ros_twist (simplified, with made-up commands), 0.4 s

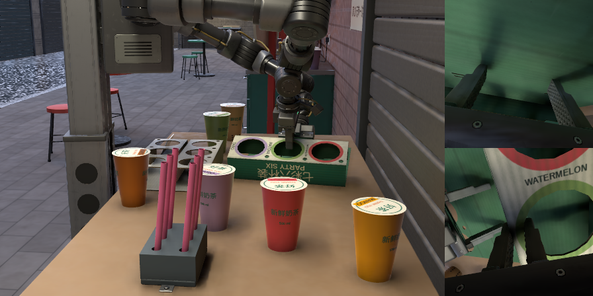R 469 -44 98, 12 35 -93, -32 -87 -37, 15. L 500 44 18, -22 -61 -76, 94 -34 0, 80. Base. Camera 144 -1583 469, 8 97 -24, 100 -8 0

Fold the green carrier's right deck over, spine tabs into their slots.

right_twist: {linear: {x: 0.013, y: 0.033, z: -0.061}, angular: {x: -0.63, y: 0.22, z: 0.01}}
right_gripper: {position: 0.010}
left_twist: {linear: {x: 0.000, y: 0.000, z: 0.000}, angular: {x: 0.00, y: 0.00, z: 0.00}}
left_gripper: {position: 0.080}
cmd_vel: {linear: {x: 0.000, y: 0.000}, angular: {z: 0.000}}
